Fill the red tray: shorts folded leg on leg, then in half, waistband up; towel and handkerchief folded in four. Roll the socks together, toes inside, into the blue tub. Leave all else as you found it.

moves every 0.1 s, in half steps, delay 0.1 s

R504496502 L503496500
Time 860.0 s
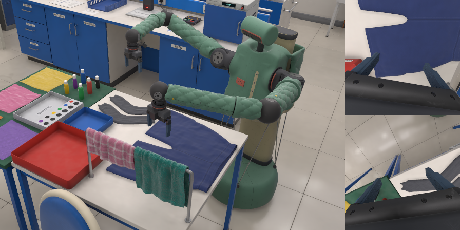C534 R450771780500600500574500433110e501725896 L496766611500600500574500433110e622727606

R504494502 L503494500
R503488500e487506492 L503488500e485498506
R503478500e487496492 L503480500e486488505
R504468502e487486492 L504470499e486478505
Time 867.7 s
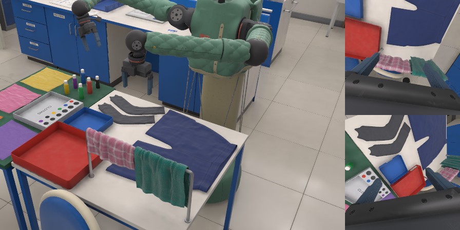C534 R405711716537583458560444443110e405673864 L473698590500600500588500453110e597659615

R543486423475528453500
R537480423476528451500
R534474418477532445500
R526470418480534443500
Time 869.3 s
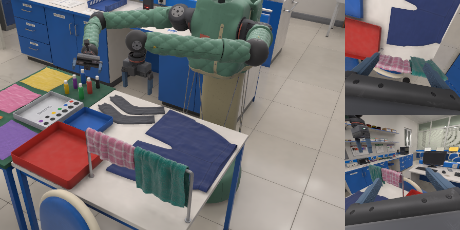C534 R406711646505499400400496495110e392712826 L473699590500600500588500453110e598659615

R506592448528536434500
R518604457532536436500
R529610466535536439500e497526412
R532610476537538443500e499518411
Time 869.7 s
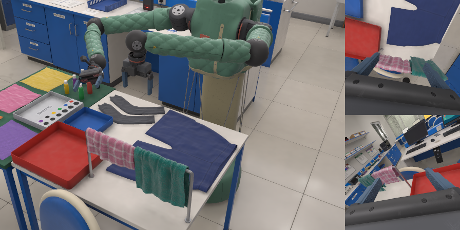C534 R408733635484523404412541525110e391718810 L473699590500600500588500453110e598659615

R518588491538538444500e497496422
R501564504535540444500e496484438
R486540515531540447500e496474451
R486532518529542446500e497476452
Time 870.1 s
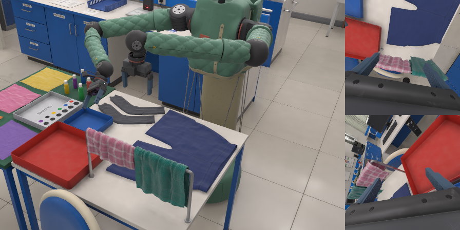C534 R410751633475555420447561559110e390714799 L473699590500600500588500453110e597659615

R502522509528544447500e499478438
R522516489525548447500e502482419
R537510475523550451500e507488405
R544504472522548456500e511494404
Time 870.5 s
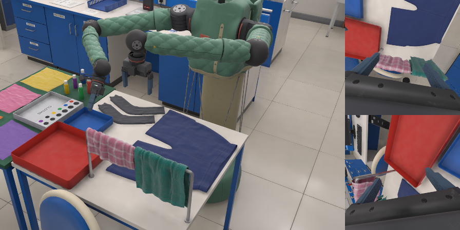C534 R411756633479578441496560580110e390710786 L473698590500600500588500453110e598659615

R548496477521546462500e514494408
R548492481521544465500e514488415
R551488485522542469500e517488415
R550484487521540475500e519490419
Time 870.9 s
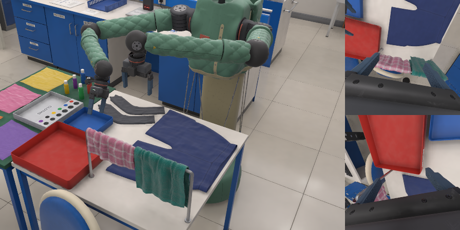C534 R420756628486591460539542582110e392706770 L473699590500600500588500453110e598659615

R548482491522536479500e520490426
R545482494521532482500e518488434
R544478492519530486500e520484433
R541478495518528487500e521488437
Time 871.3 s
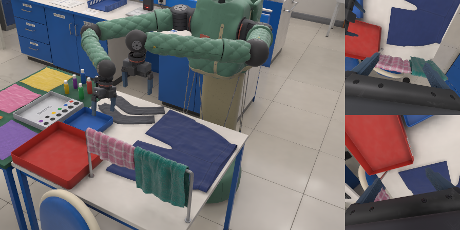C534 R430753626493597478565522573110e395702758 L473699590500600500588500453110e597659615

R539476496517526490500e519490446
R537478500516522491500e519490449
R533478501515520494500
R527480500512518496500
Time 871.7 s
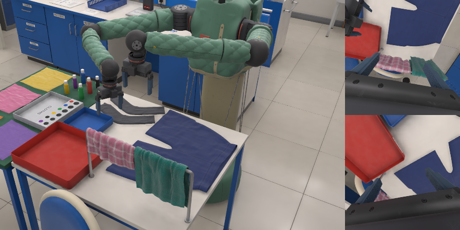C534 R437749625498600491578508562110e398699749 L473699590500600500588500453110e597659615

R524484499510514497500
R520486500509512496500
R516486501508510497500e513494470
R511490502504506499500
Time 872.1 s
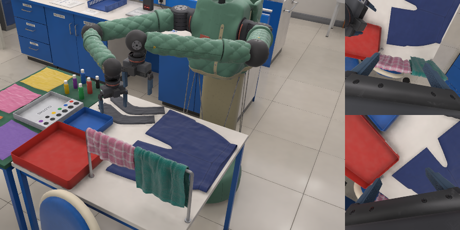C534 R442746625500600499585501553110e400697745 L473699590500600500588500453110e597659615

R508492501
hold
hold
hold
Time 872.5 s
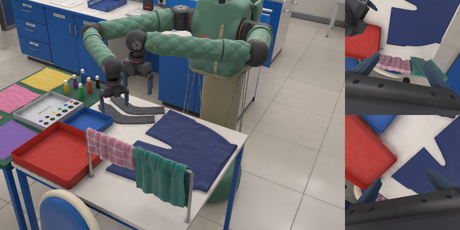C534 R443746625500600500586500552110e400696745 L473698590500600500588500453110e597659615

hold
R504496502
R507494502
hold
R506494501
hold
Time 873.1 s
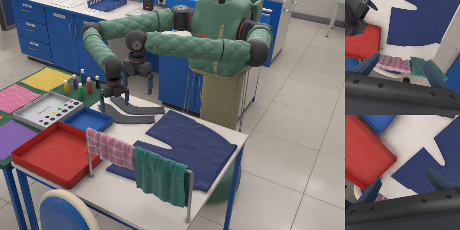C534 R443745625500600500586500552110e400696744 L473698590500600500588500453110e597659615

R503496500
hold
R504496499 L506496501 B500499500
R509496498 L509496498 B500497500
R510496497 L510496497 B500496500
R512498496 L512498496 B500495500
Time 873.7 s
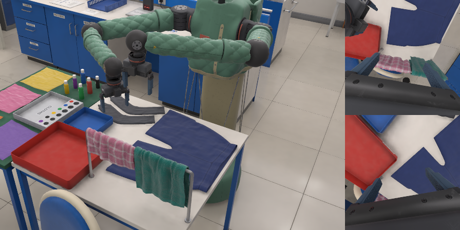C534 R443745625500600500585500552110e399696744 L473698590500600500588500453110e597659615

R515498494 L515498494 B499493499
R520496490 L520498490 B499491499
R522494489 L523496491 B499489500
R523496488 L524496489 B499488500
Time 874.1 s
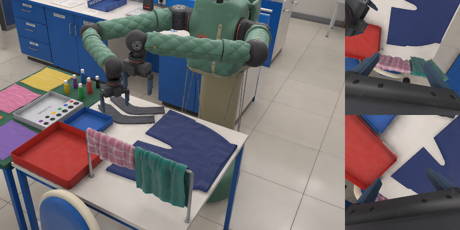C534 R443745625500600500586500552110e398696743 L473698590500600500588500453110e597660616

R525498487 L528498487 B499488499
R528498484 L529498486e503506498 B499486499
R530496483 L531496485 B499485499
R531496485 L531494485 B499485499
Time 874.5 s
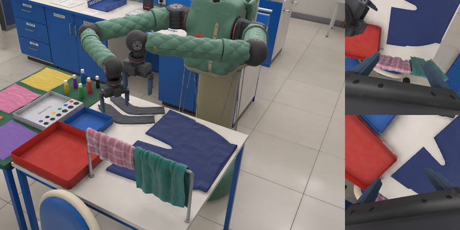C534 R443745625500600500586500551110e395697742 L473699590500600500588500452110e597659618

R532496483 L532496483500498500500 B499484499
R531496482 L532498483 B498484499
R533496481e525504459 L534498482 B498483499
R532496483500498500500e525500459 L534496482 B499483499
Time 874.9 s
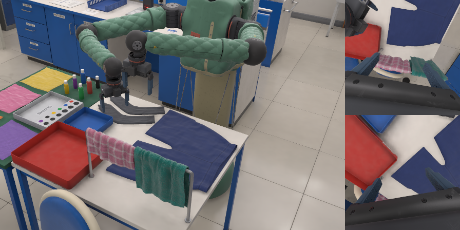C534 R443745625500600500586500551110e392697741 L473699590500600500588500453110e596660621

R534496482 L534496482 B499483499
R530498483 L530498483 B499484499
R531496482 L532496483 B499484499
R528496484 L529496486 B499485499
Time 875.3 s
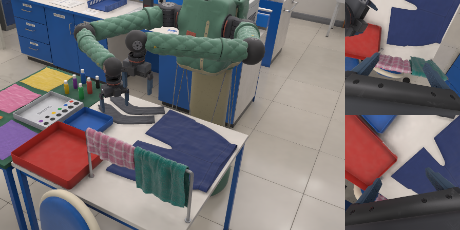C534 R443745625500600500586500552110e389696740 L473698590500600500588500453110e595661624

R529498486 L528498487e502506499 B498486499
R528496487 L528498487 B498486499
R526496488 L526494488 B499488500
R520496490 L520496490 B500489500
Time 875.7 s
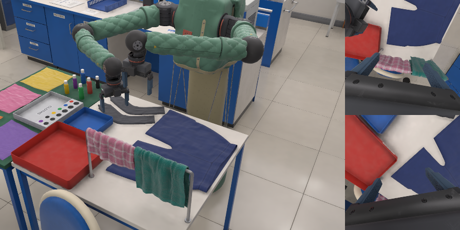C534 R443745625500600500586500552110e388696739 L473698590500600500588500452110e594660627

R519498488 L520498487 B499490499
R516498491 L516498491 B499492499
R515498494 L515496496 B500493500
R512496496 L512496499 B500494500
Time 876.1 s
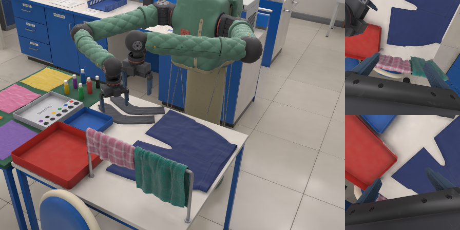C534 R443745625500600500586500552110e386697739 L473699590500600500588500452110e593661628

R507496500 L509496498
R504496502 B500498500
R503496500 L504496502
hold
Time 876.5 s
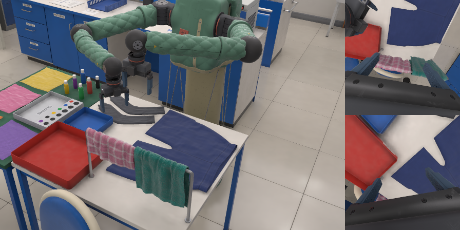C534 R443745625500600500586500552110e386697739 L473698590500600500588500452110e593661629

hold
hold
hold
R502496499500498500500 L510502500500504500500
R504498495500498500495 L522508496500508500495
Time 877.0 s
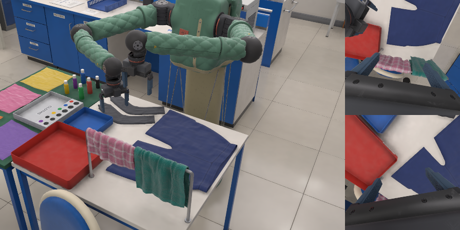C534 R443745625500600500586500552110e386697738 L473699590500600500588500452110e594661629

R506500491500496500500 L537516490500514500500
R508500487500492500491 L548522484500520500491
R510502480500490500500 L558530482500526500500
R511506477500492500495 L565536480500528500495e536530495
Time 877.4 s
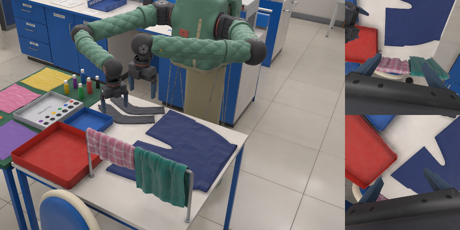C534 R444745622500600500583500555101e388697735 L481703587500600500581500442101e603666628

R509510478498492501500 L565540480500530500500e535528497
R506512478498490501496 L562544479500530500496e536530498
R506514478500490500500 L557544483500530500500e530536497
R505518479500490500495 L557548483500530500495e530540497
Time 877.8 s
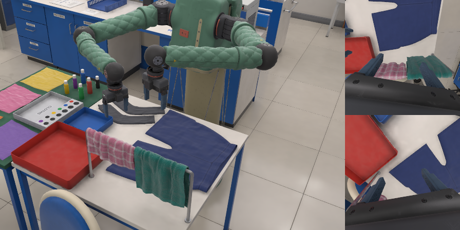C534 R445748616500600500579500561092e392698731 L495713581500600500566500425092e615671628

R505520479500490500500 L554550482500530500500e526538498
R505522479500490500496 L554552482500528500496e524536499
R505524479497490500500 L551554485500528500500e523534501
R505528479497490500495 L549556486500530500495
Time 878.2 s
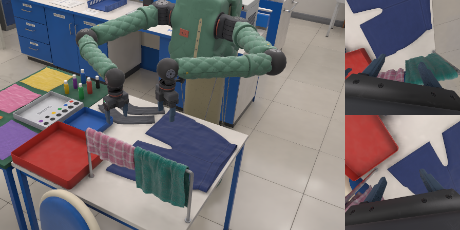C534 R447754610500600500574500567083e396701727 L508726576500600500546500411083e625677628

R505530479500490500500 L546558485499530498500
R505532479500490500496 L546562485499530498496
R503532480500490500500 L545560487500530500500
R503534480498490501495 L543562488500530500495
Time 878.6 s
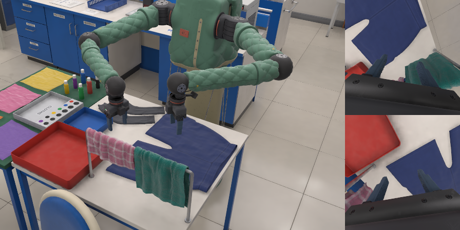C534 R448761606500600500569500572074e400704724 L517738573500600500527500404074e633684630

R503536480498490501500 L542564489500530500500e511536502
R503536480500492500495 L537566490500530500495e506534501
R503538480500490500500 L537564490498528501500e506530501
R503542480499490498496 L536568491500530500496
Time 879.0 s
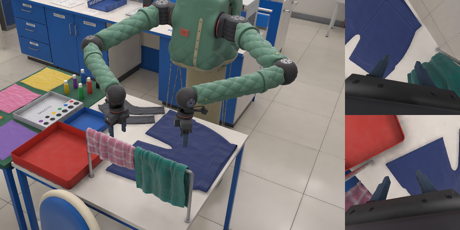C534 R449769601500600500564500577064e404708720 L526753570500600500505500400064e639689631

R500538480497490500500e537522473 L533566491500530500500
R501540482498490501495 L531570492500528500495
R501544482500490500500 L531572492498530501500
R501544482500490500497 L530572493498530501497
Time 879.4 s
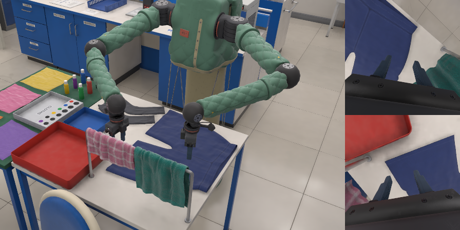C534 R449779596500600500558500582055e409712717 L533769567500600500483500401055e643696632

R502544479500490500500 L528572494499528498500e489532498
R500544480498492501500 L525572494499526498500
R501554482498494501500 L524578495500522500500
R500560483500494500500e559534472 L522582496500518500500
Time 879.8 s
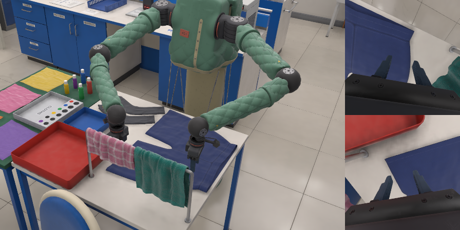C534 R449791590500600500552500586052e415718713 L540788565500600500461500408052e644702633

R500562483500494500500e561534472 L518578497500514500500
R499556486e560532473 L513570500498512501500
R498542491497496500500 L510552500498508501500
R499522496 L506530501499506498500
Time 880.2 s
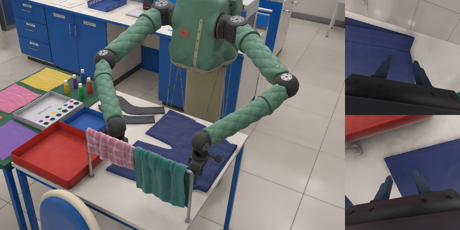C534 R449803587500600501549500587052e422723710 L543802564500600500453500411052e643708634

R498512501 L502514503
R500502503500500500500
hold
hold
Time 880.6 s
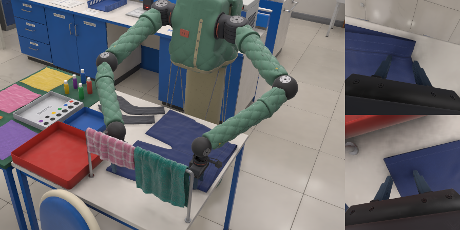C534 R449806586500600500548500588052e423724709 L544806564500600500452500412052e643709634

hold
hold
L498494504
L496492505
hold
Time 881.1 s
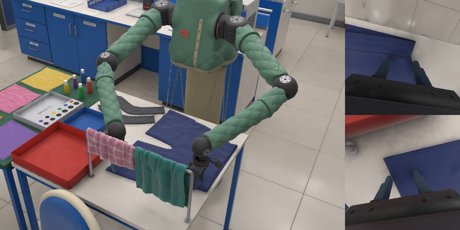C534 R449806586500600500548500588052e423724709 L543805564500600500452500412052e643709634

hold
hold
R499498506 L501498504
R500502507 L501500504
R500504507 L502502506
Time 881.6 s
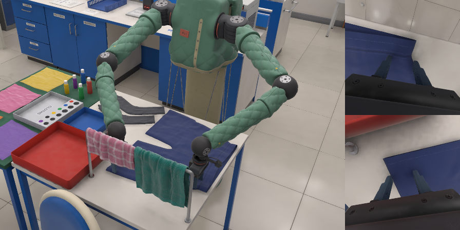C534 R449806587500600500548500588052e423724710 L543806564500600500452500412052e643709634

R500502507 L502502506
R499500506 L502504506
R499502506 L501504504
R500502507 L501502504
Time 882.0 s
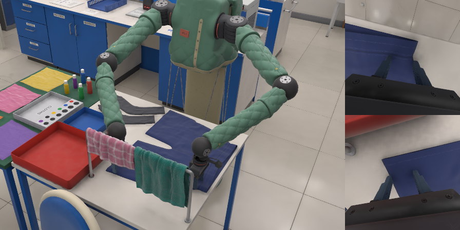C534 R449807587500600500548500588052e422725710 L544807565500600500452500412052e643710634

R500502507 L501502504
hold
hold
R500496503
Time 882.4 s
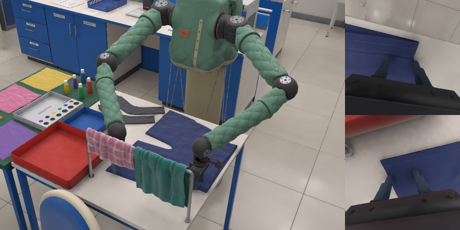C534 R449808588500600500548500588052e422725710 L544808565500600500452500412052e643710634

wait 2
R500498503 L500498503
R500502503 L500502503
R500504503 L500504503
R501504504 L500504503
R501504504500500500497 L500504503500500500497
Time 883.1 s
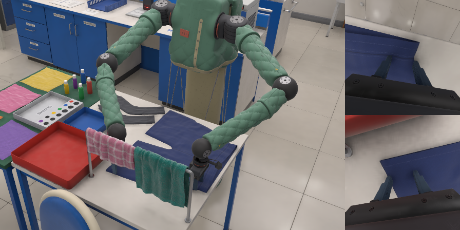C534 R449809588500600500548500588052e423726710 L544809565500600500452500412052e643711634

R500504503 L500504503
R500504503 L500504503
hold
R500506503
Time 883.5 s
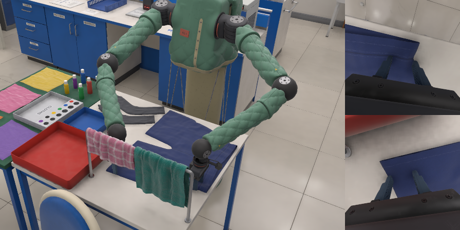C534 R449809588500600500548500588049e423726710 L544809565500600500452500412049e642711634

R500506503500500500494 L500504503498500501495
R501504504 L501504504
R503504508498500501495 L502504506500500500494
L502504509500500500500
